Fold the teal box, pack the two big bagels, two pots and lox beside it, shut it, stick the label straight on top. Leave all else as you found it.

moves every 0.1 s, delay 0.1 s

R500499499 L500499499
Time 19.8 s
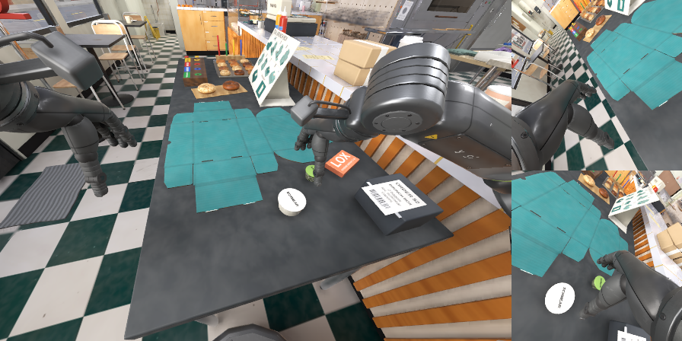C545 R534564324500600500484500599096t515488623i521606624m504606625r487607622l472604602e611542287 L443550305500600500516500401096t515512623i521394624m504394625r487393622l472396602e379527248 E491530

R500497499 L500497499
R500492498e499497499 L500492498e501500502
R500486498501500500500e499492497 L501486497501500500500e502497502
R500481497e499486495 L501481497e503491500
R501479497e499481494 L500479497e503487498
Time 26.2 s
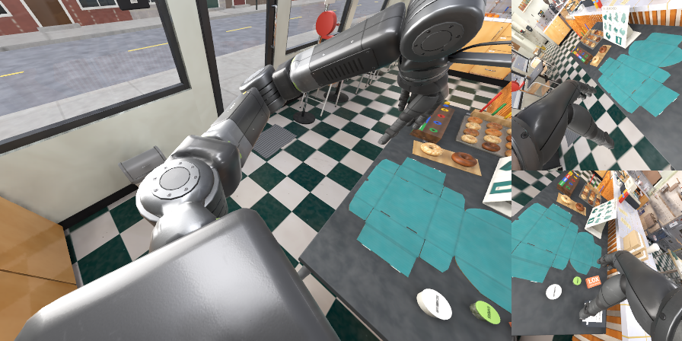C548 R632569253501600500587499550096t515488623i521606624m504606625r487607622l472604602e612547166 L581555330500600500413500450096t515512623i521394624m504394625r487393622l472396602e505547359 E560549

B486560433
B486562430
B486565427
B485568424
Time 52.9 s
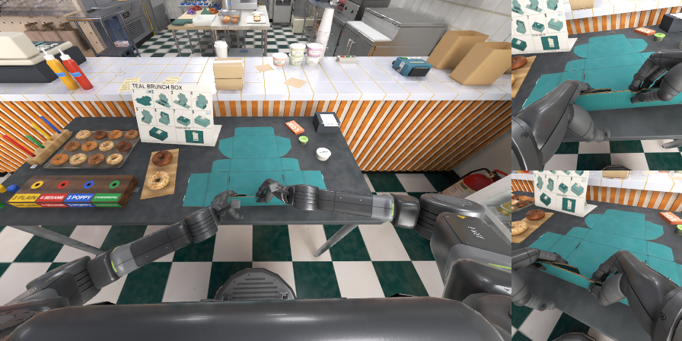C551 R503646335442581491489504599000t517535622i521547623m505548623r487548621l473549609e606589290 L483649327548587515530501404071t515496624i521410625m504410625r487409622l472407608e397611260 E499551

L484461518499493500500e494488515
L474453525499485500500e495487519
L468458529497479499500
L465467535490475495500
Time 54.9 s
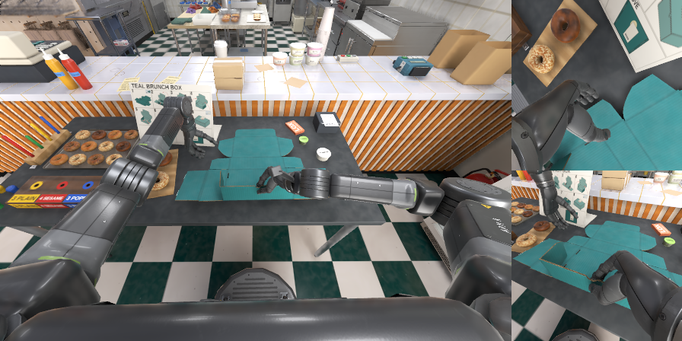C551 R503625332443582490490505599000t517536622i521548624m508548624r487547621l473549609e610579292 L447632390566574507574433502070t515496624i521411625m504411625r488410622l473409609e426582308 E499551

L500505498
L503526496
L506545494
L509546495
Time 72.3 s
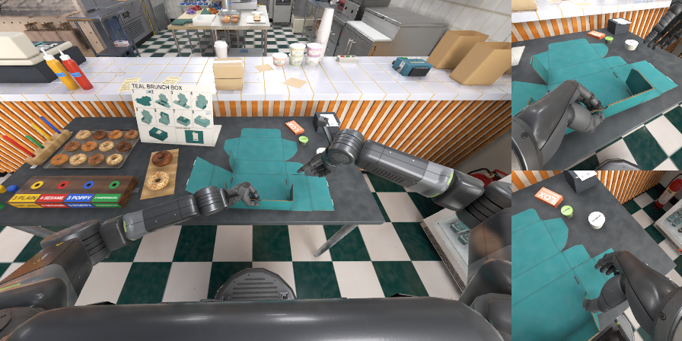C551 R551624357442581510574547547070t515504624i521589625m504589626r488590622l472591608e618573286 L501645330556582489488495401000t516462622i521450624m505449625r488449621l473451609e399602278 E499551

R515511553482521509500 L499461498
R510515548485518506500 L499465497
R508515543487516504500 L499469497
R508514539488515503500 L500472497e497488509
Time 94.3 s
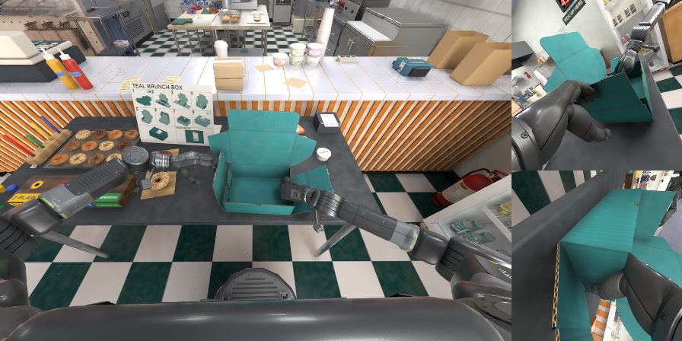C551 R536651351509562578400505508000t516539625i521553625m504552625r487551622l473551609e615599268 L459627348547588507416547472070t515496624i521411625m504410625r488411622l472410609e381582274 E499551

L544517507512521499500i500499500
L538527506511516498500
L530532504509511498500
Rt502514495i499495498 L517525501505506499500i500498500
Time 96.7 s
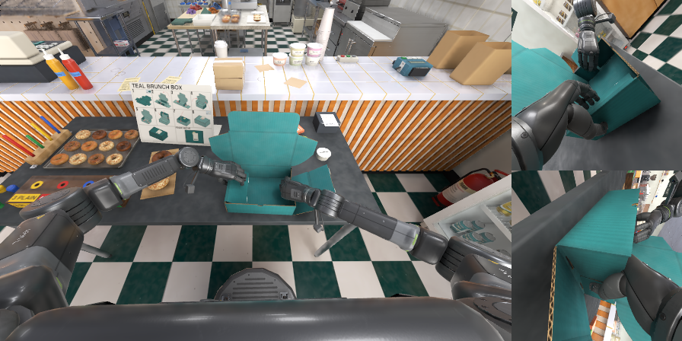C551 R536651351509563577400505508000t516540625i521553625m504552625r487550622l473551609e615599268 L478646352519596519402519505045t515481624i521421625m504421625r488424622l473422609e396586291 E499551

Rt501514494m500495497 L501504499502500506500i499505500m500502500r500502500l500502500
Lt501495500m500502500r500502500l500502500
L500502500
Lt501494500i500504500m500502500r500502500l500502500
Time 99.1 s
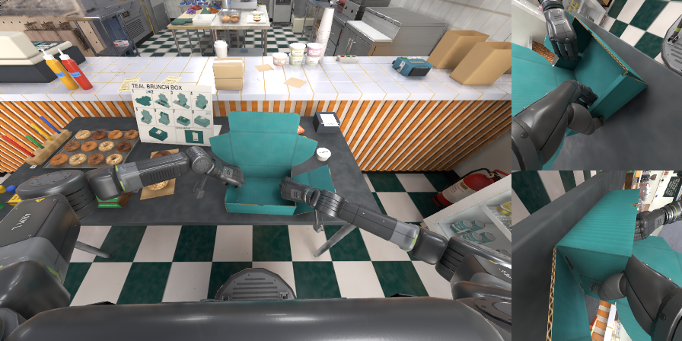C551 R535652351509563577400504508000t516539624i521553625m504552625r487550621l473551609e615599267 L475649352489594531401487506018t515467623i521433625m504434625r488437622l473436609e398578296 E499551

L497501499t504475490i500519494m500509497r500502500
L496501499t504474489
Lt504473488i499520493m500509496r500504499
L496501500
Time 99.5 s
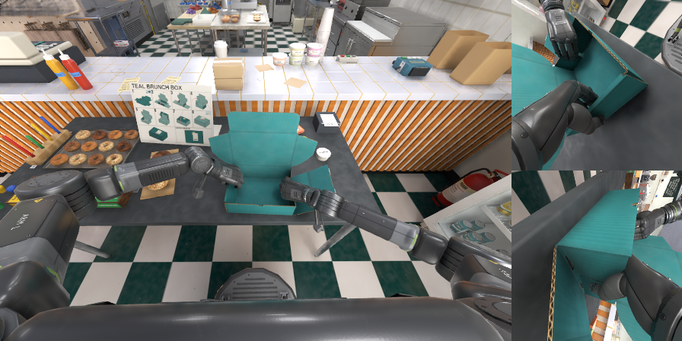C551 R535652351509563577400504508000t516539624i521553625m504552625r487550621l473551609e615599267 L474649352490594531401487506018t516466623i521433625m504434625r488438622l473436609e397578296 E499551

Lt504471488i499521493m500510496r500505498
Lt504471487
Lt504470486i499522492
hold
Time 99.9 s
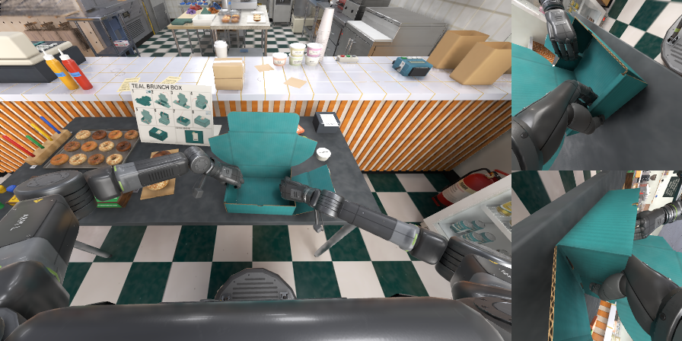C551 R535652351509563577400504508000t516539624i521553625m504552625r487550622l473551609e615599268 L474649352490594531401487506017t516466623i521433625m504435625r487439621l473436609e397578296 E499551

Rt500514495m500496498 Lt504468485i499523492m501511496
L497500500501499501500t505467483i499524491m501512495l500502500
Lt505466483
hold
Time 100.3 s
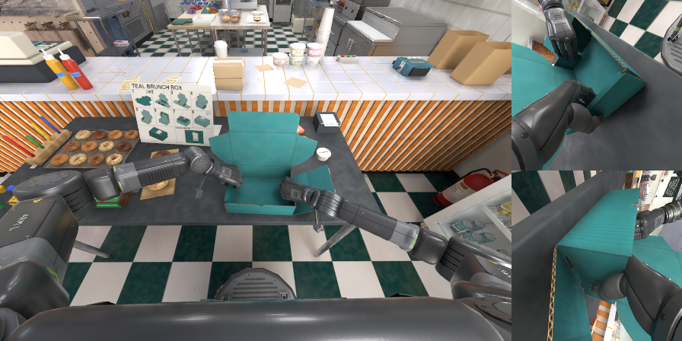C551 R535652351509563577400505508000t515539624i521553625m503552625r487550621l473551609e615599267 L473649352489594532401486505004t516459621i522440624m504440623r488441620l473438609e397577296 E499551

Lt504473486i498519492m500509497r501504499l500502500
L500499499
hold
L499499500t505471485i499520492m501510496r500504499l500502500
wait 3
Lt504471485i498521491r500505498
hold
L499502500500500503500
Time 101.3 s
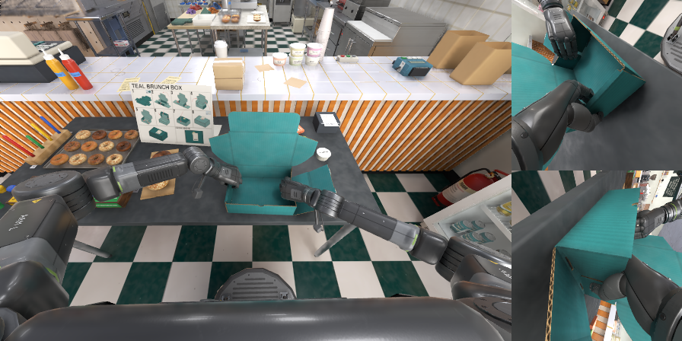C551 R535652351509563577400504508000t515539624i521553625m503552625r487550621l473551609e615599267 L473649352489594532401486505004t516459622i521441625m505441624r487442621l473441609e397577296 E499551

L500506500500500507500
L500509500500500507500
L499512500
L498516500
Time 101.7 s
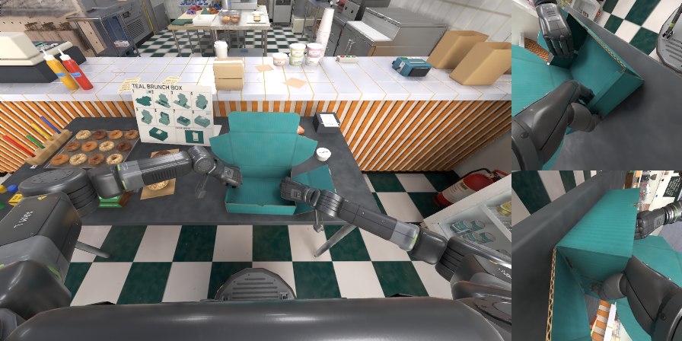C551 R536652351509563577400505508000t515539624i521553625m503552625r487550622l473551609e615599268 L473649353483593532402480505003t515460622i521441624m505442623r487443620l473441609e399577298 E499551

L498519500t505467481i499518492m500507497r501502500
L497521500
L496523500
L496521500
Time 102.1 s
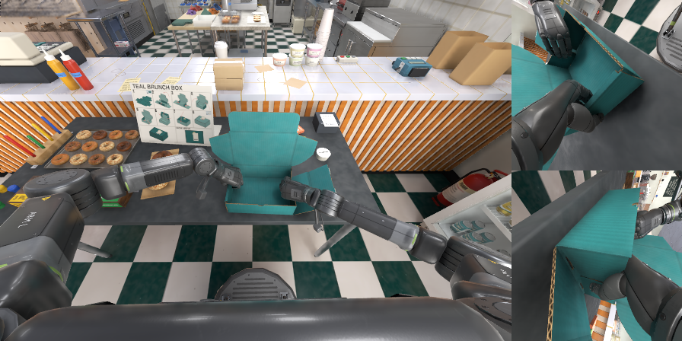C551 R536652352509563577400505508000t515539624i521553625m503552625r487550622l473551609e615599269 L474652353483593533402481505003t515462623i518443623m504444622r488444620l473441609e399578298 E499551

hold
L496511499
L496504499
L497502500
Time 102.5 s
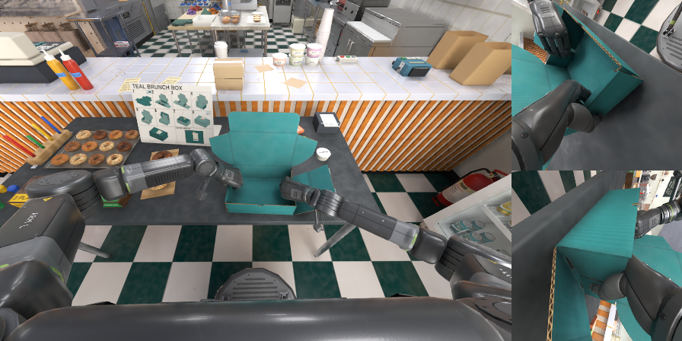C551 R535652351509563577400504508000t515539624i521553625m503552625r487550622l473551609e615599268 L474652353483593533402480505003t515461623i518443623m504443622r488444621l473441609e399578298 E499551

Lm500506498r500503499
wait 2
R500501500t501509497i500497498m501497499r500498499
R500499501t500502500i500499500m500499500r500499500
R500498501t500499500i500501500m500501500r500501500l500501500
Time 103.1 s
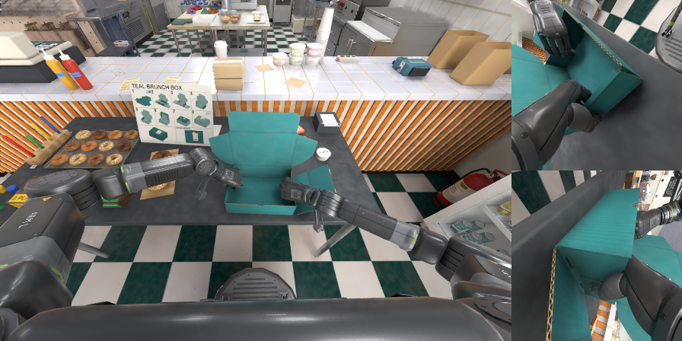C551 R535652351509563577400505508000t515539624i521553625m504552625r487550622l473551609e615599268 L474652352483593532402480506003t515461623i518443623m504443622r488444621l473441609e399578297 E499551

R501495501498501500500t500499500i500501500m500502500r500502500l500502500
R506483500489501500500t500499500i500502500m500502500r500503500l500503500
R511471500478502500500t500498500i500503500m500503500r500503500l500503500
R513463499471502500500t500494500i500507500m500508500r500509500l498509500
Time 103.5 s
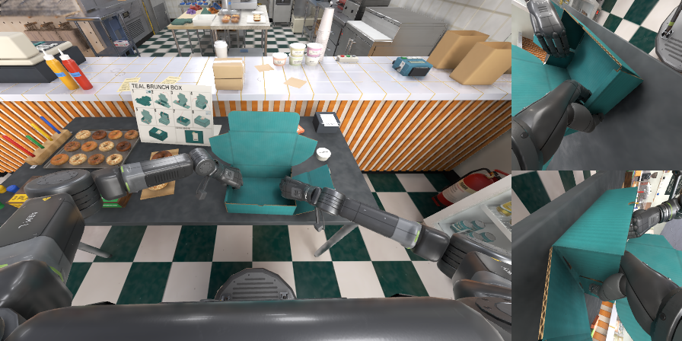C551 R537648351510570571400505508003t515537625i521555625m503554625r487553622l473553609e618590274 L474652353483593532402480505003t515461623i518443623m504443623r488444621l473441609e399578297 E499551

R510461498469501501500t500488500i500512500m500513500r501510499l499515500
R514459497470503503500t500484500i500516501m500518501r501514500l500515501 L497503499
R531457497473509508500t500482499i500518500m500518500r501515500l500516501
R549457498476516512500t500482500i500518500m501517500r500518501l500519500
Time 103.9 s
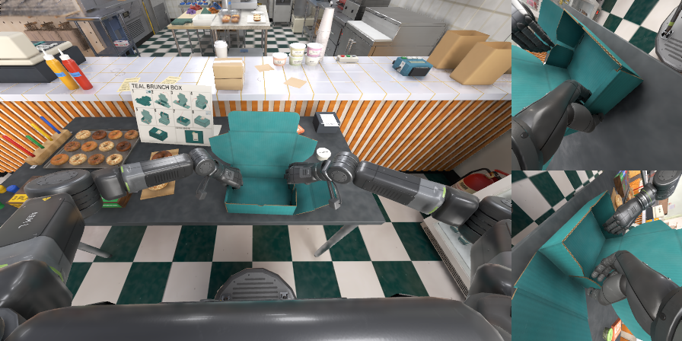C551 R543634349510592537401507510032t515523625i521570626m503570626r488566622l473569610e622574281 L474652352483593532402480506003t515461623i518443623m504443622r488444621l473441609e399578297 E499551

R560458499480520515500t500483500i500516500m501516500r500520500l500520499 L498503499
R561465500484519517500t500489500i500511500l500514498
R562480504491516521500m500506500r500509499
R557498503497516524500
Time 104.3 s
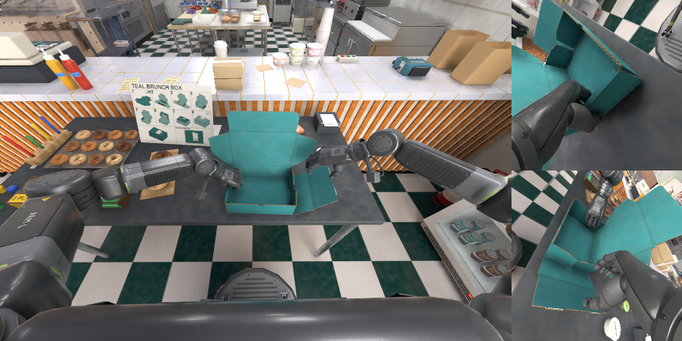C551 R566619348495599512407491534068t515505625i521588626m504588626r488588622l472590609e631566268 L473652352483593532402480505003t515461623i518443623m504443623r488444621l473441609e399578297 E499551

R545516495496521525500r500501500
R533528484491526524500
R522534476485529523500
R513533476485527520500
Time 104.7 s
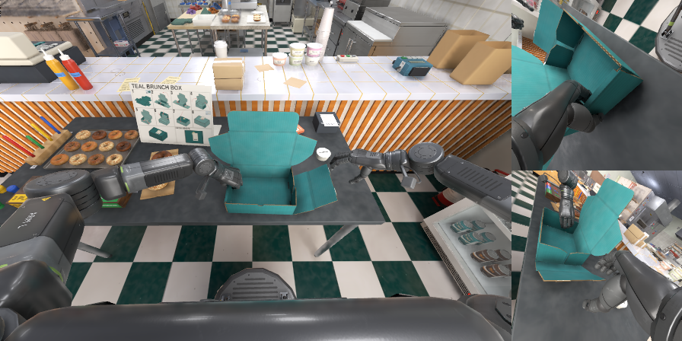C551 R582626345465593510429467562070t515504624i521589625m504589626r488590622l473588610e635565255 L473652352483593532402480505003t515461623i518443623m504443622r488444621l473441609e399578297 E499551

R496528485490516512500 Lt504466482
R480518496497504504500
R468500504503494500500e495517507
R464485506507488499500 Le501498502
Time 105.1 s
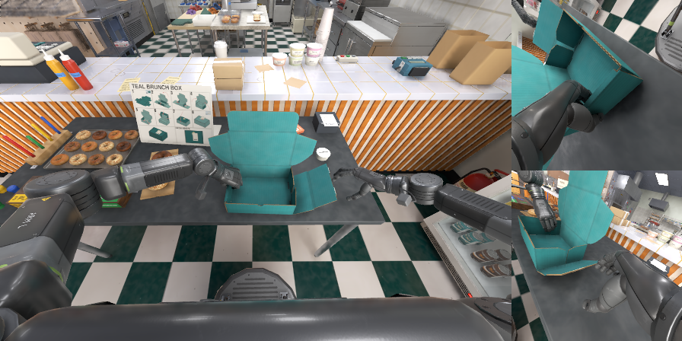C551 R579636340453588507447466577071t515504624i521589625m504589626r488590622l473588610e634569254 L473652353483593532402480505003t515461623i518443623m504443623r488444621l473441609e399578297 E499551

R462479506509484498500
R460479508511482498500
R458484509512480498500
R457490510512480498500i501500500
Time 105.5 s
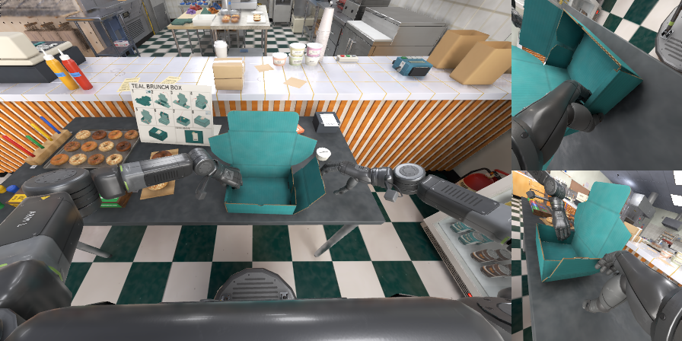C551 R564628343453588508431458558070t515504624i521589625m504589626r488590622l473588610e631574260 L473652352483593532402480505003t515461623i518443623m504443623r488444621l473441609e399577298 E499551

R455496510513479498500
R454501510513478498500e478522531
R456509510513479499500e473524533
R459518510512481500500e470526531
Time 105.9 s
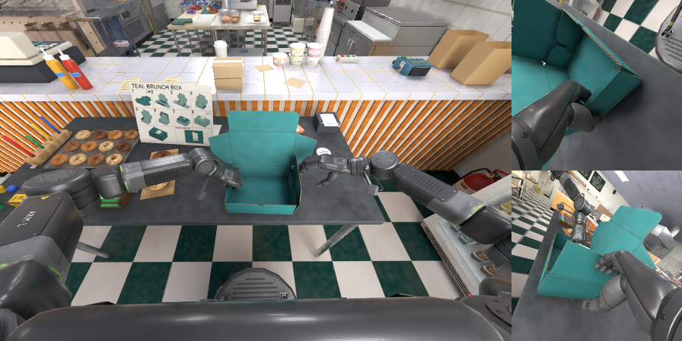C551 R547628347453588510417452527070t515504624i521589625m504589626r488590622l473588610e622584272 L473652352483593532402480505003t515461623i518443623m504443623r488444621l473441609e399577298 E499551

R465529508510485501500e469529523
R474531505508489502500e473525515
R485521502505495501500
Ri500502500
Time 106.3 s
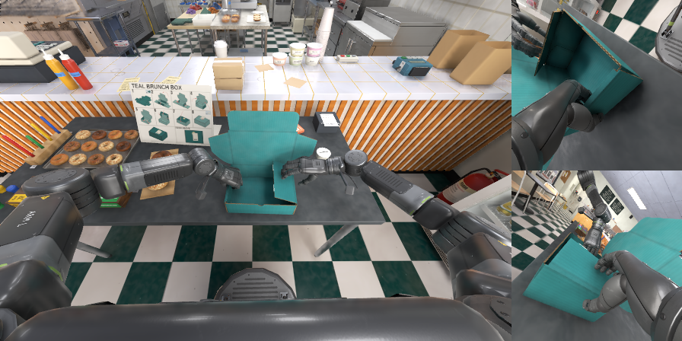C551 R535638350449585512415448504070t515504624i521589625m504589626r488590622l473588610e612593279 L473652352483593532402480505003t515461623i518443623m504443623r488444621l473441609e399577298 E499551

hold
Ri499501500
hold
R499502500500500498500t500505500i500496500m500496500r500496500l499499500
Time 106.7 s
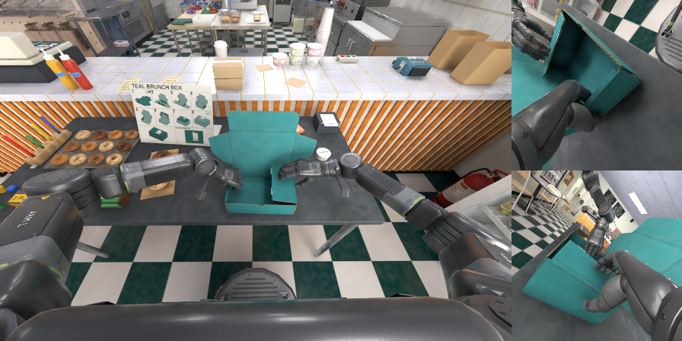C551 R534639350449585513415448503071t515504624i521590625m504590625r488590622l473588610e612593279 L473652352483593532402480505003t515461623i518443623m504443623r488444621l473441609e399577298 E499551

R497508503501500492500t500506500i500495500m500495500r500495500l499498500
R496512504502500488500i500495500r500495500l499499499
R497511503502501489500t500505500i500495500m500495500r500495500l499502499
R499506501501501492500t500505500i500500501m500501500r500495500l499503498
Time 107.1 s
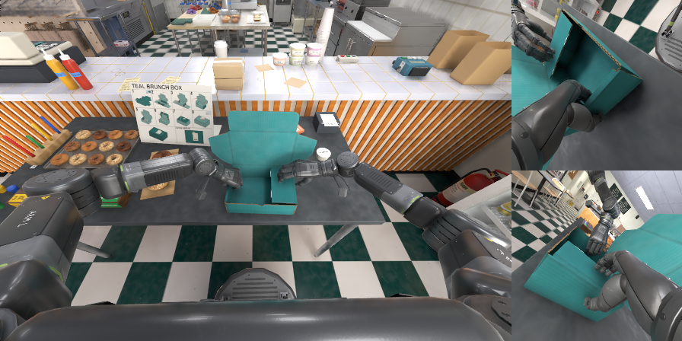C551 R534642351458590514410457502062t515509624i521586625m504586625r488585622l473583611e611592281 L473652352483593532402480505003t515461623i518443623m504443623r488444621l473441609e399577298 E499551

R500504500501501493500i500501500r500495500l499503498
R499503500502501493500t500504500m500502500r500495500l499508498 Lm501507497
R499503499502501494500t500504500i500501500r500495500
R499503499501501494500t500504500i500501500r500495500
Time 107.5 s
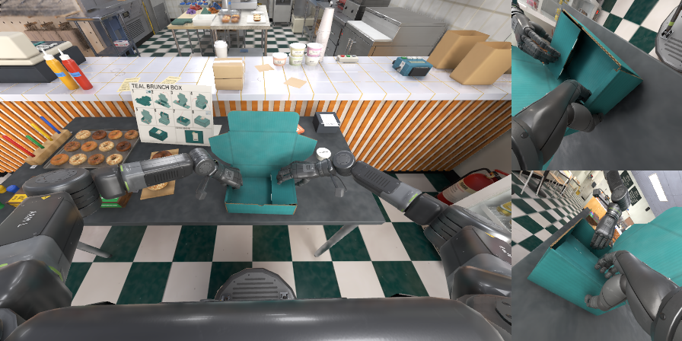C551 R534644351467593517406466503058t515514624i521588625m504587625r488578622l473586610e612590282 L473652352483593532402480505003t515461623i518443623m504443623r488444621l473441609e399577298 E499551

R499504499501501494500t500504500r499500500
R499504499501500493500t500505500i500495500m500498500r500504500
R499504499501500493500t500505499
R499504499501501493500t500505499i500494500m500497499r500502500
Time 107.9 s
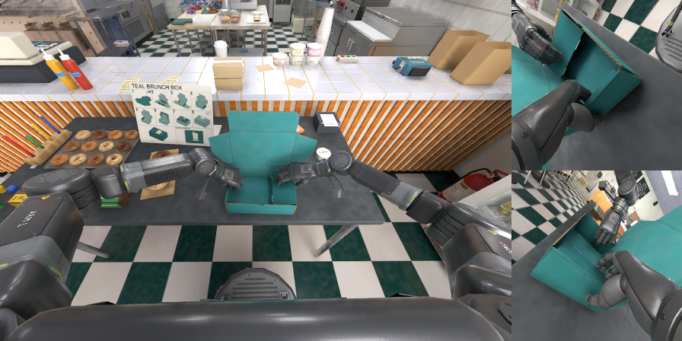C551 R534646351475595518404474503054t515518624i521588625m504587625r487580622l472590609e613588283 L473652352483593532402480505003t515461623i518443623m505443623r488444621l473441609e399577298 E499551

R499504499502501494500m500497499r500499500
R500504499502500494500t500504500i500495500m500498500r500499500
R500504499501500494500t501504500m500498500r500499500e500493506
R499503500501500493500t501504500i500496500r500499500
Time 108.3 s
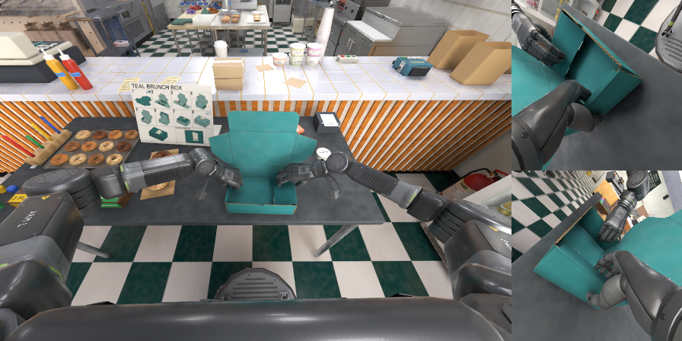C551 R534647351483596521402482503049t515520624i521585625m504584625r487580622l472590609e613586285 L473652352483593532402480505003t515461623i518443623m505443623r488444621l473441609e399577298 E499551

R499503499501500493500t501504500i500496500m500498500
R499503499501500494500i500496500
Rt500504499i500496500m500498500r500499500
Rt500504499i500496500m500498500
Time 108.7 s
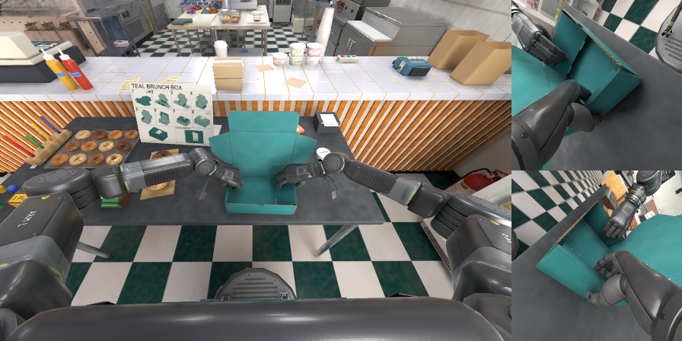C551 R535648351491597522401490503044t515522624i521582625m504582625r487579622l472590609e613584286 L473652352483593532402480505003t515461623i518443623m505443623r488444621l473441609e399577298 E499551

hold
Rt500504500r500499500
Rm500499500
R499501499501500497500t500505499i500496500m500498500r500499500
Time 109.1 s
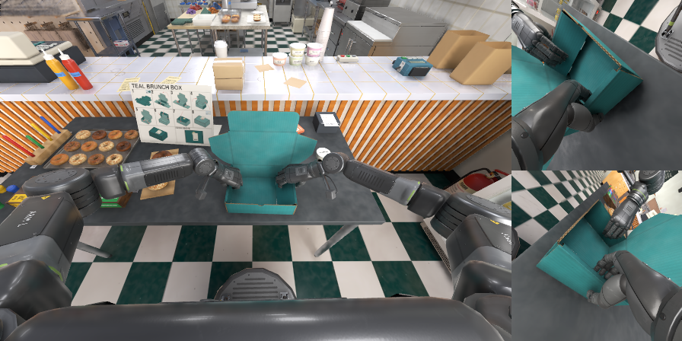C551 R535648351491597522401490503043t515523624i521581625m504580625r487579622l472590609e613584286 L473652352483593532402480505003t515461623i518443623m505443623r488444621l473441609e399577298 E499551

R500502499502500493500t501507499i500495500r500499500
R500503499502500490500t501508499i500494500m500498500r500498500
R499503499502500489500t501508499i500494500m500498500
R499503499502500490500t501509499i500493500m500497500r500498500
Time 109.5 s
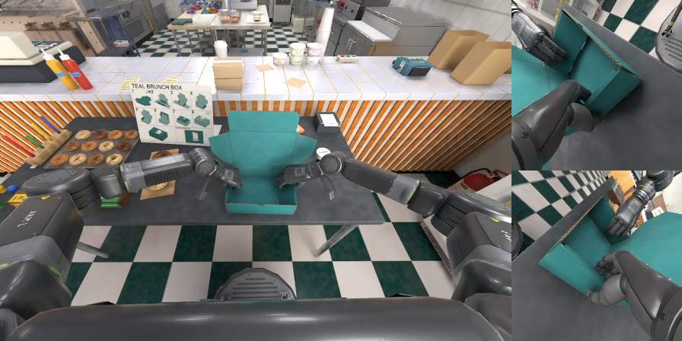C551 R535649351498597525400497503038t515526624i521579625m504579625r488577622l472590609e612583288 L473652352483593532402480505003t515461623i518443623m505443623r488444621l473441609e399577298 E499551

R499502499502500492500t501510498m500497500r500498500
R499502499502500494500t501511497i500493499m500496499r500498499
R499502499501500494500t501512497i500493499m500496500r500497499l500499500
R499502499501500495500t501513497i500493499m500496500
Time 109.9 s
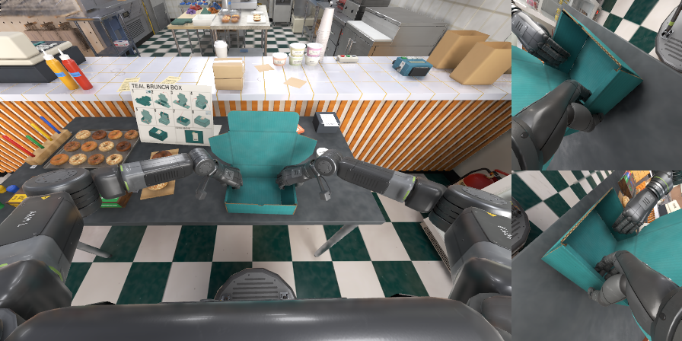C551 R536649351510596528401509504029t515530623i521574625m504574624r488574621l472590609e611581290 L473652352483593532402480505003t515461623i518443623m505443623r488444621l473441609e399577298 E499551

R499501499501499496500t501513497i500493499m500497500
R499501498501499498500t502514496i499492498m500497499r500499500l500498500
R498500499502499499500t502514495i499491498m500497499r500499500
R499500499t502515495i500490498m500497499r500498500l500498501
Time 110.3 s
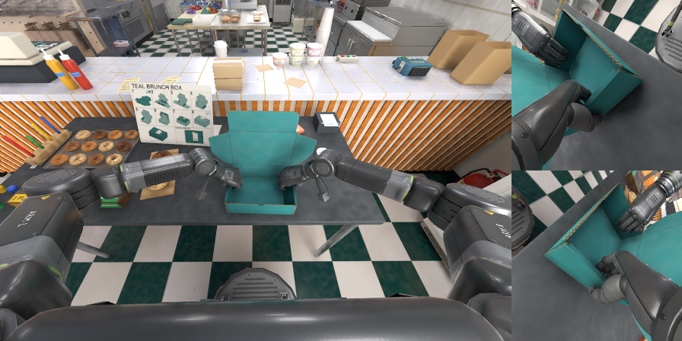C551 R537650351514594529401514503022t515534623i521571625m504571624r488573621l473588609e611581290 L473652352483593532402480505003t515461623i518443623m505443623r488444621l473441609e399577298 E499551

Rt502516495i500490498l500498500
R499500499t502517495i500489498m500497500r500498500l500499500
R500500499t503518494i499488498m500496500
Rt503519493i499487497m500495499r500498500l500499500
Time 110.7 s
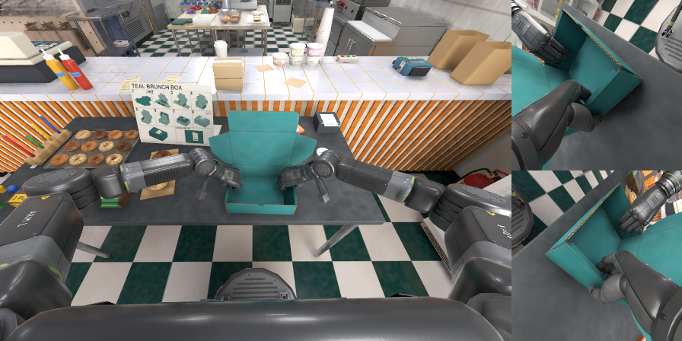C551 R537650351514594531401514503021t515535623i521572625m504570625r488570621l473586609e611581290 L473652352483593532402480505003t515461623i518443623m505443623r488444621l473441609e399577298 E499551

R500500499t503520492i500485496m500494498r500498500
R501500499t503521492m500493498r500498500
Rt503522491i500484496r500498500l500499500
hold
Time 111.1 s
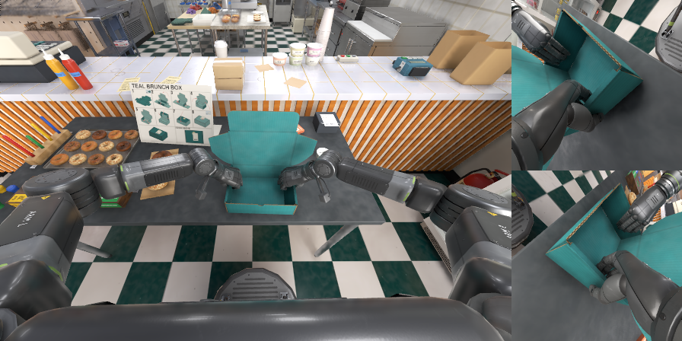C551 R538650351514594531401514503019t515536623i521571625m504570625r488567621l473584609e612581289 L473652352483593532402480505003t515461623i518443623m505443623r488444621l473441609e399577298 E499551

Rt503523490i499483496m500493498r500498500
Rt504524490m500492498r500497500l500499500
Rt504525489i499482495m500492497
Rt504527488i500481495m500491497r500497499
hold
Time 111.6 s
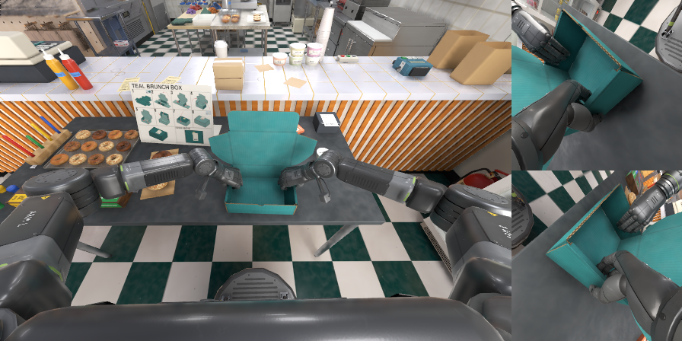C551 R538650351514594531401514503019t515536623i521571625m504569624r488566621l473583609e612581289 L473652352483593532402480505003t515461623i518443623m505443623r488444621l473441609e399577298 E499551

Rt505529487i500480494m501490497r500497499l500499500
R501500499t505530486i499479494
R502500499t505531485m501490497
R502500499t505531484i499478493m500489496l500499500
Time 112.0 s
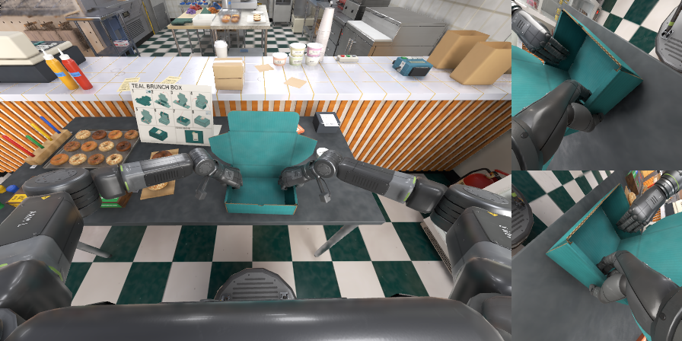C551 R538650351514594531401514503016t515538623i521569625m504568624r487565621l473582609e612581289 L473652352483593532402480505003t515461623i518443623m505443623r488444621l473441609e399577298 E499551

Rt505531484i499478493m500489496r500497499
R501499499
Rr500497500l500499500
Rt504525487i500483494m500492498
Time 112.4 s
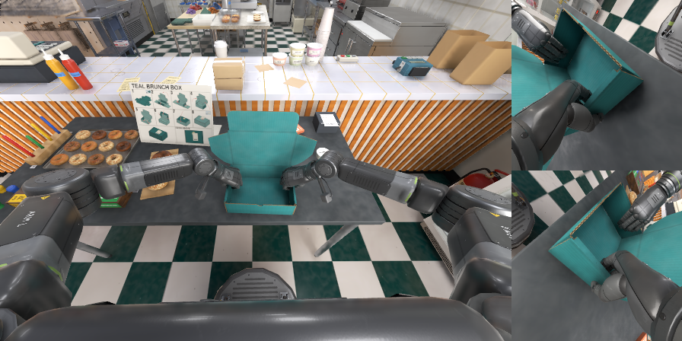C551 R539650350514594530401514503004t515544621i521563624m504563623r487563620l473581609e612581289 L473652352482593532402480505003t515461623i518443623m505443623r488444621l473441609e399577297 E499551

R499498500
Rt504526486i499482493r501497500l500499500
Rt505527486m501491497
R500499500t503520491i499485495m501493497
Rt503518492i500487495r500497499
Rt503522489i500485494r500496499l500499500
Rt504526486i499483493m500492496
Rt504527485i499482493m500491496l500499500
R499501500500500498500r500495498l500499500
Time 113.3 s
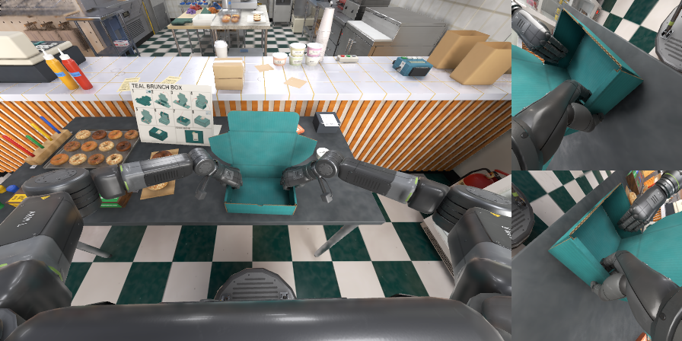C551 R539650351514594530401514503004t516543622i521563624m504562623r488561621l473579609e613581289 L473652352483593532402480505003t515461623i518443623m505443623r488444621l473441609e399577298 E499551

R499504500500500494500
R499507500500501493500 Lt503467482m500508497
R499511499
R500514499m500492497l500498500
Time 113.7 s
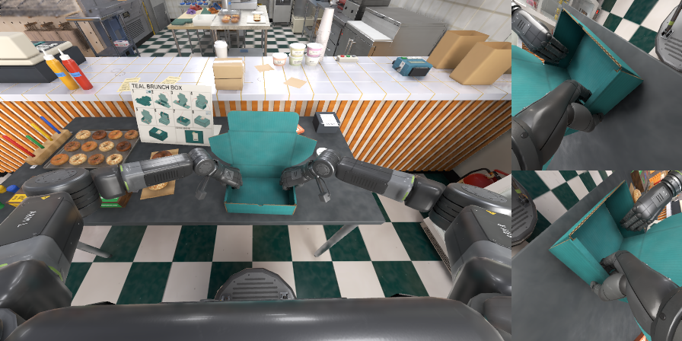C551 R539650351520593531402520503004t516543622i522562624m504561623r488560620l473579609e611581291 L473652353482593532402480505003t515461623i518443623m505443623r488444621l473441609e399577298 E499551

R501517499
R502519499t505532481m500495499r500499500
R503522499
R503521499i499486495r500499500l500498500
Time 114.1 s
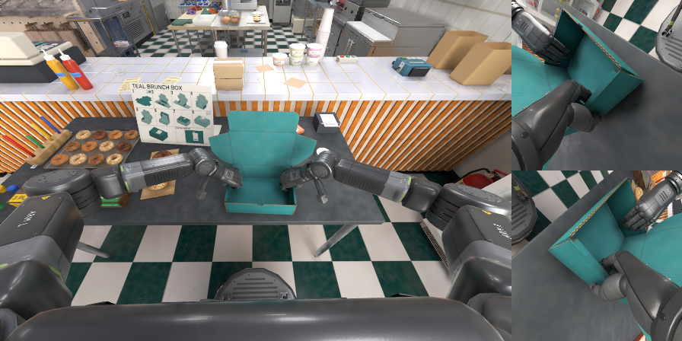C551 R538652352519593532402519504003t515541622i521559623m504559622r488559620l473577609e610582291 L473652353483593532402480505003t515461623i518443623m505443623r488444621l473441609e400578298 E499551

hold
R502511498
R502504498
R502502499l500498500
